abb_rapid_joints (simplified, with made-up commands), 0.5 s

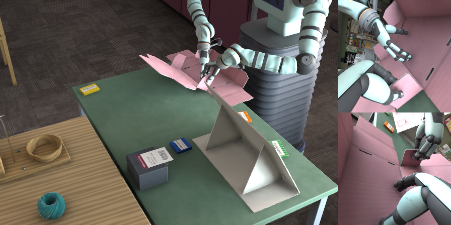R joints 58 37 -79 99 53 -49 46, 431 -9 814, 1 0 -100, 59 81 1, 81, tips 13 -8 104, 18 87 105, 4 87 105. L joints 35 41 -39 99 81 -60 -38, 494 113 865, 41 -2 -91, -4 100 -5, 0, tips 11 -34 104, 17 -43 105, 5 -44 104. Torso joints 291. Base. Camera 1421 1503 1901, -37 -71 -59, -88 47 0
T_ROB_R: MoveAbsJ [57.6,36.9,-78.8,98.8,53.1,-49.4,45.6], v10, fine, tool0;
T_ROB_R: g_MoveTo 80.6;
T_ROB_R: Set_thumb [12.6,-8.0,104.0];
T_ROB_R: Set_index [17.8,86.7,104.8];
T_ROB_R: Set_middle [3.5,87.3,105.1];
T_ROB_L: MoveAbsJ [35.1,40.7,-39.1,98.7,80.6,-60.5,-37.7], v10, fine, tool0;
T_ROB_L: g_MoveTo 0.0;
T_ROB_L: Set_thumb [10.9,-33.8,103.6];
T_ROB_L: Set_index [17.3,-43.3,105.0];
T_ROB_L: Set_middle [4.6,-43.8,104.2];
Set_torso [290.8];
Set_base [0.0,0.0,0.0];

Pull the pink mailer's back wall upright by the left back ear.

T_ROB_R: MoveAbsJ [58.6,35.7,-80.2,96.2,55.9,-49.9,44.3], v30, fine, tool0;
T_ROB_R: Set_thumb [12.6,-8.1,104.3];
T_ROB_R: Set_index [17.7,86.0,105.7];
T_ROB_R: Set_middle [1.4,92.8,106.0];
T_ROB_L: MoveAbsJ [30.4,42.5,-40.0,105.6,76.6,-60.3,-33.1], v100, fine, tool0;
T_ROB_L: Set_thumb [18.5,-58.9,90.5];
T_ROB_L: Set_index [16.0,-25.4,95.4];
T_ROB_L: Set_middle [4.4,-36.7,100.7];
Set_base [-0.3,-0.1,0.0];
